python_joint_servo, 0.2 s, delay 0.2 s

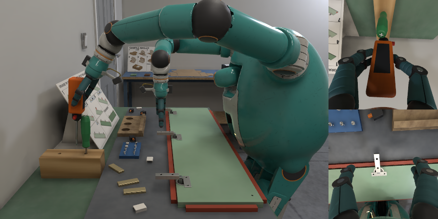R joints 97 39 -81 105 -89 83 -5, 402 -29 116, -1 -3 -100, 0 -100 3, 126, tips 0 -75 145, 12 74 147, -12 73 147. L joints 109 62 -92 85 -98 59 141, 659 223 251, 54 -1 -84, 1 100 0, 35, tips 0 25 145, 12 -27 147, -12 -27 146. Torso joints 473. Base. Camera 413 1071 461, -2 -96 -27, -100 2 1
right.servo_j([1.691, 0.681, -1.417, 1.825, -1.559, 1.451, -0.080])
right.gripper.move(0.126)
right.move_thumb(0.000, -0.075, 0.145)
right.move_index(0.012, 0.074, 0.147)
right.move_middle(-0.012, 0.073, 0.147)
left.servo_j([1.895, 1.077, -1.613, 1.488, -1.706, 1.035, 2.469])
left.gripper.move(0.035)
left.move_thumb(0.000, 0.025, 0.145)
left.move_index(0.012, -0.027, 0.147)
left.move_middle(-0.012, -0.027, 0.146)
torso.move(0.473)
base.move(0.000, 0.000, 0.000)

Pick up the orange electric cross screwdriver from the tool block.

right.servo_j([1.694, 0.676, -1.418, 1.825, -1.559, 1.453, -0.075])
right.move_middle(-0.012, 0.074, 0.146)
left.servo_j([1.894, 1.083, -1.611, 1.491, -1.700, 1.037, 2.464])
left.gripper.move(0.020)
left.move_thumb(0.000, -0.006, 0.130)
left.move_index(0.012, 0.000, 0.137)
left.move_middle(-0.012, -0.001, 0.137)
base.move(-0.006, 0.014, 0.000)
